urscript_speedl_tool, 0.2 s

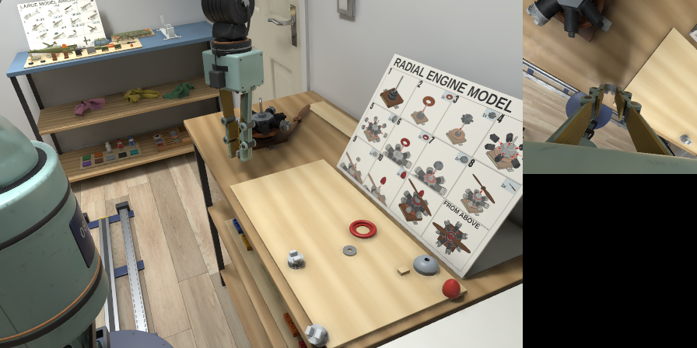R -96 479 881, -4 100 -9, 74 -3 -68, 28. Camera 1353, -5 53 84, 100 9 0

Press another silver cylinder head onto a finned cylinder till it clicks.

speedl(in_tool([0.115, -0.165, -0.008, 0.05, 0.87, 0.14]), a=5)
rq_move(217)
